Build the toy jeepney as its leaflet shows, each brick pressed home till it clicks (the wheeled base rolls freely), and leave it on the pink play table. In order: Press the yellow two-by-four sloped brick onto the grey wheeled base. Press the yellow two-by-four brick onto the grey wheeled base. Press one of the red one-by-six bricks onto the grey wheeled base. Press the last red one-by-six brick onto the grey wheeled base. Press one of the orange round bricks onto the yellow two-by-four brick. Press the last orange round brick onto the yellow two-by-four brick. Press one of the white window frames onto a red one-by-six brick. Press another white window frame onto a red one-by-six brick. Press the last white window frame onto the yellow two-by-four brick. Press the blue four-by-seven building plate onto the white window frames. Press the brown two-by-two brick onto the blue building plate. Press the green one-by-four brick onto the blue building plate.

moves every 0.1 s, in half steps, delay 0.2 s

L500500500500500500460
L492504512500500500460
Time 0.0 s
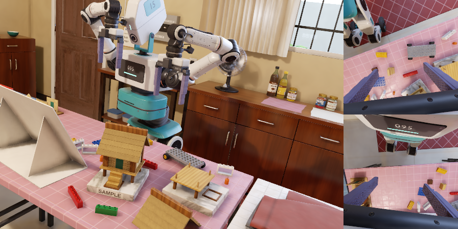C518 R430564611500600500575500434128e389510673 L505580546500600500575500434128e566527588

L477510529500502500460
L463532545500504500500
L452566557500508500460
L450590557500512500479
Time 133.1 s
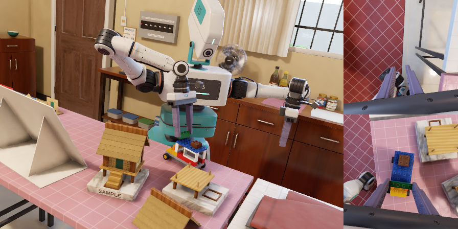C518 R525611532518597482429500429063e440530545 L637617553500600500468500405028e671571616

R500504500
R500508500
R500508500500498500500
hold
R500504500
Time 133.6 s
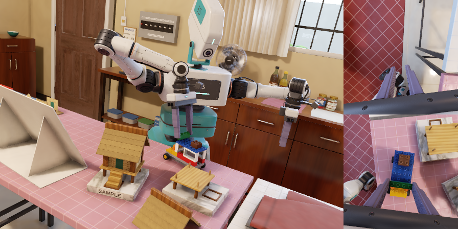C518 R525613532518597482430500429063e440531545 L637617553500600500468500405028e671571616

hold
R500502500
hold
hold
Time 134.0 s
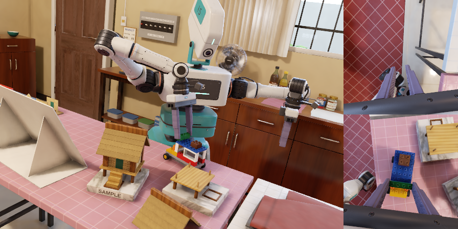C518 R525613532519597482430500429063e440531545 L637617553500600500468500405028e671571616

R500502500
R500504500
R500504500
R500504500
R500504500
R500508500
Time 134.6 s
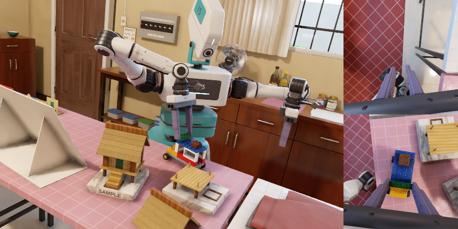C518 R525614532519597482430500429063e440531544 L637617553500600500468500405028e671571616

R498512502
R496516504
R498518502
R498518502502500502500
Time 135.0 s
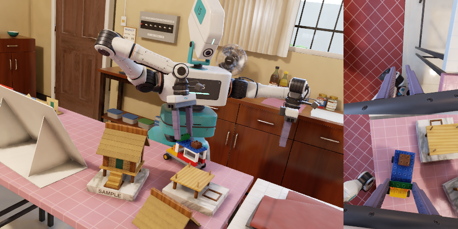C518 R525614532519596482430500429063e440531544 L637617553500600500468500405028e671571616

hold
hold
hold
R498510502
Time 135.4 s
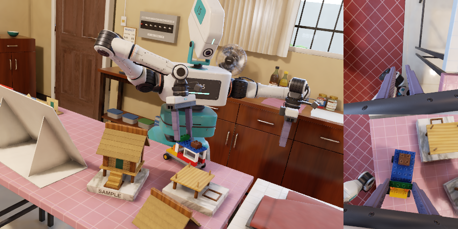C518 R526615532519596482430500429063e440531544 L637617553500600500468500405028e671571616

R500504500500500502513
R500502500
R500502500
R500502500500500500500
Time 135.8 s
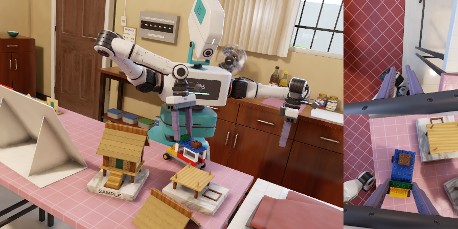C518 R526615532519597482430500429063e440531544 L637617553500600500468500405028e671571616

R500496500
R500476500
R500456500500500500540
R500446502500500500540e493482520
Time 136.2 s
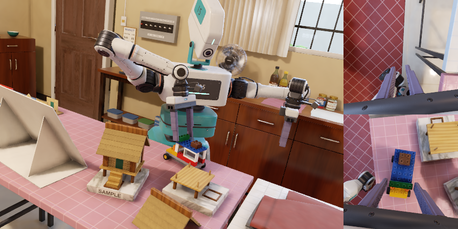C518 R525614532519597482430500429076e440531545 L637617553500600500468500405028e671571616

R502442506500500500532
R503432524
R505426544
R506434556
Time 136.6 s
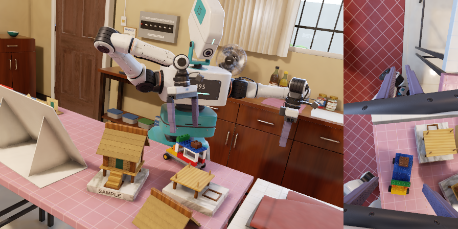C518 R526602533519597482430500429128e438527549 L637617553500600500468500405028e671571616

R506450558
R505468546e507476524
R503484530
R502494514
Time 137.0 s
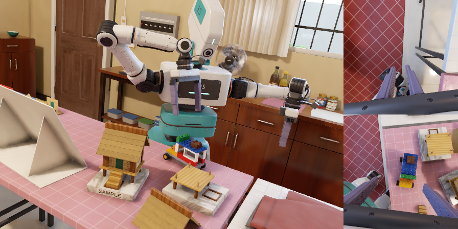C518 R527588545519596481430500429128e439521555 L637617553500600500468500405028e671571616

hold
hold
R502500500
hold
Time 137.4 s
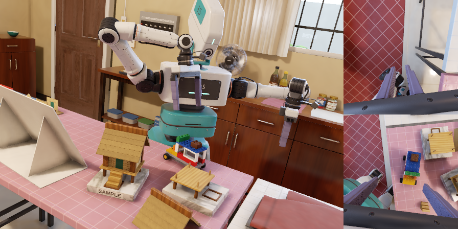C518 R527587548519597482430500429128e439520556 L637617553500600500468500405028e671571616

R500500500
hold
hold
hold
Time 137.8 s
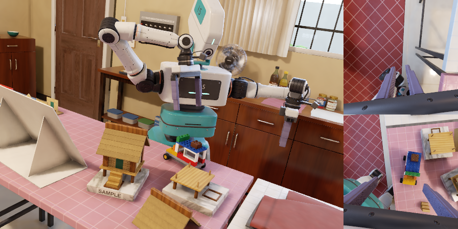C518 R527587548519597482430500429128e439520556 L637617553500600500468500405028e671571616

hold
hold
hold
hold
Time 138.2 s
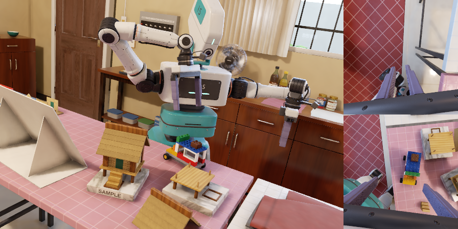C518 R527587548519597482430500429128e439520556 L637617553500600500468500405028e671571616

hold
hold
hold
hold
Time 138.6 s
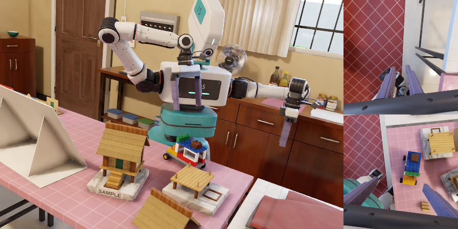C518 R527587548519597482430500429128e439520556 L637617553500600500468500405028e671571616

done
